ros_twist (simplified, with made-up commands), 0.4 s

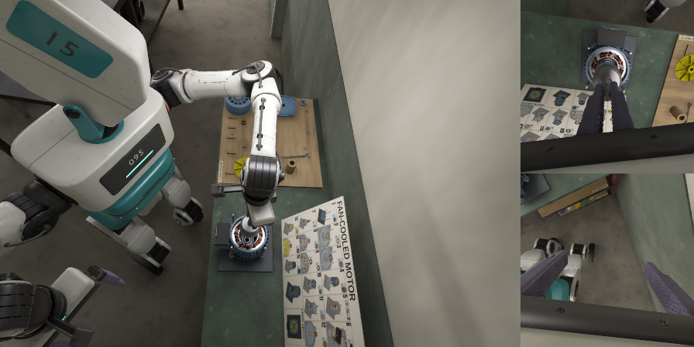R 310 -315 357, 0 0 -100, 0 -100 0, 128. L 473 52 311, 0 0 -100, -72 69 0, 11. Base. Camera 556 -174 1019, -17 44 -88, 85 51 9

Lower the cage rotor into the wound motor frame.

right_twist: {linear: {x: 0.000, y: 0.000, z: 0.000}, angular: {x: 0.00, y: 0.00, z: 0.00}}
right_gripper: {position: 0.128}
left_twist: {linear: {x: 0.001, y: 0.000, z: -0.103}, angular: {x: 0.00, y: 0.00, z: 0.00}}
left_gripper: {position: 0.000}
cmd_vel: {linear: {x: 0.000, y: 0.000}, angular: {z: 0.000}}
